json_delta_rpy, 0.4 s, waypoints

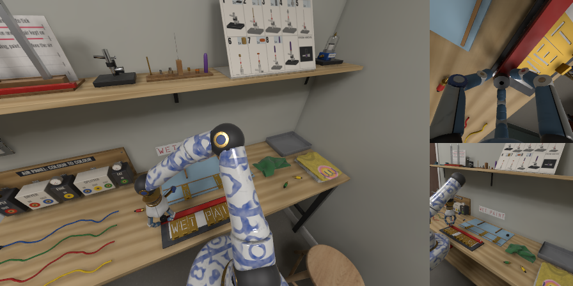R 390 232 896, -1 -1 -100, -100 -7 1, 37, tips 0 -27 147, 23 13 147, -23 14 146. Base. Camera 21 121 1576, 73 -27 -62, -35 -94 0

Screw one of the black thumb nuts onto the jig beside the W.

{"arm": {"position": {"x": -0.6, "y": 0.1, "z": -0.2}, "rotation": {"roll": 0.3, "pitch": 0.3, "yaw": 49.4}, "grip": 0.21, "thumb": {"thumb_x": 0.0, "thumb_y": 5.0, "thumb_z": 0.0}, "index": {"index_x": -4.0, "index_y": -2.0, "index_z": 0.0}, "middle": {"middle_x": 4.0, "middle_y": -3.0, "middle_z": 0.0}}, "base": {"forward": -0.1, "left": 0.0, "turn_left": 0.0}}
